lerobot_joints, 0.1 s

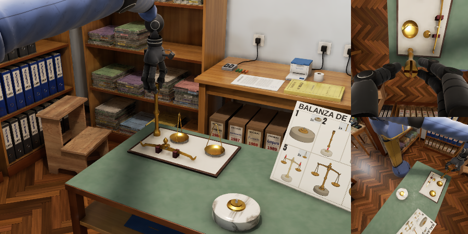R joints 99 1 -121 46 -73 27 -53, 1015 -10 1088, 1 0 -100, -98 -18 -1, 36, tips 0 -30 176, 15 29 178, -15 29 178. Torso joints 857. Base. Camera -166 -1076 1670, 71 57 -41, 63 -78 0
{"j1.pos": 99.0, "j2.pos": 1.2, "j3.pos": -120.5, "j4.pos": 46.2, "j5.pos": -72.9, "j6.pos": 26.6, "j7.pos": -53.3, "grip.pos": 24, "thumb_x.pos": 0.0, "thumb_y.pos": -30.0, "thumb_z.pos": 176.1, "index_x.pos": 15.2, "index_y.pos": 28.7, "index_z.pos": 178.1, "middle_x.pos": -15.2, "middle_y.pos": 28.7, "middle_z.pos": 178.1, "t1.pos": 856.8, "forward.pos": 0.0, "left.pos": 0.0, "turn_left.pos": 0.0}

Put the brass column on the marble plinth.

{"j1.pos": 99.0, "j2.pos": 1.2, "j3.pos": -120.5, "j4.pos": 46.3, "j5.pos": -72.9, "j6.pos": 26.5, "j7.pos": -53.2, "grip.pos": 24, "thumb_x.pos": 0.0, "thumb_y.pos": -30.4, "thumb_z.pos": 176.2, "index_x.pos": 15.2, "index_y.pos": 28.6, "index_z.pos": 177.7, "middle_x.pos": -15.2, "middle_y.pos": 28.6, "middle_z.pos": 177.7, "t1.pos": 856.8, "forward.pos": 0.0, "left.pos": 0.0, "turn_left.pos": 0.0}
